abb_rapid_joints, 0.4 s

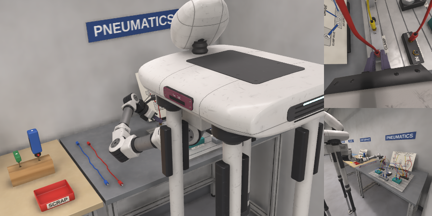R joints -36 62 69 86 87 77 -130, 806 -193 76, -1 -70 -71, -100 1 0, 15. Torso joints 678. Base. Camera -717 677 892, 79 -47 -39, -53 -85 -6
MoveAbsJ [-36.5,62.0,69.2,86.2,86.6,76.8,-130.2], vmax, fine, tool0;
g_MoveTo 15.3;
Set_torso [677.7];
Set_base [0.0,0.0,0.0];

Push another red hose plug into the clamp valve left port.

MoveAbsJ [-37.1,62.3,68.9,86.5,86.1,77.4,-130.2], vmax, fine, tool0;
g_MoveTo 31.4;
